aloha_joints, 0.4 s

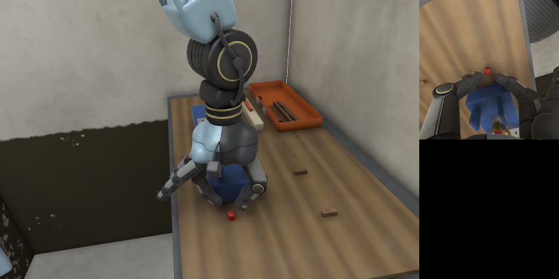R joints 25 27 3 129 -4 24 -138, 505 -180 66, 0 0 -100, -50 87 0, 25, tips 0 -25 175, 30 125 157, 0 23 178, -30 124 157. Torso joints 498. Camera 199 -486 455, 57 65 -50, 72 -69 -7
[0.431, 0.473, 0.060, 2.259, -0.074, 0.420, -2.403, 0.16, 0.000, -0.025, 0.175, 0.030, 0.125, 0.157, 0.000, 0.023, 0.178, -0.030, 0.124, 0.157, 0.498]

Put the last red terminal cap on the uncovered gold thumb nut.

[0.426, 0.533, 0.054, 2.256, -0.086, 0.361, -2.392, 0.16, 0.000, -0.025, 0.176, 0.030, 0.125, 0.156, 0.000, 0.023, 0.178, -0.030, 0.124, 0.157, 0.498]
